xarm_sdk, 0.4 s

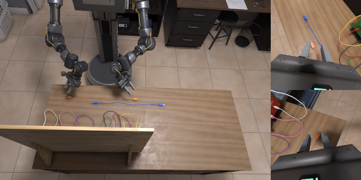R 646 -195 118, 37 -52 -77, -81 -58 0, 36. L 640 244 119, 42 58 -69, 81 -58 0, 36. Base. Camera 1223 199 1261, -46 6 -89, -1 100 7
right.set_servo_cartesian([645.7, -195.0, 118.4, -180.0, -39.7, -54.4])
right.set_gripper_position(276)
left.set_servo_cartesian([640.2, 243.6, 119.3, 179.7, -46.2, 54.5])
left.set_gripper_position(275)
base.move(0.0, 0.0, 0.0)

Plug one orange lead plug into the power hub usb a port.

right.set_servo_cartesian([658.4, -201.7, 60.9, -179.9, -35.2, -72.3])
left.set_servo_cartesian([656.8, 259.1, 61.0, 180.2, -43.5, 72.2])
base.move(-0.2, 0.0, 0.0)
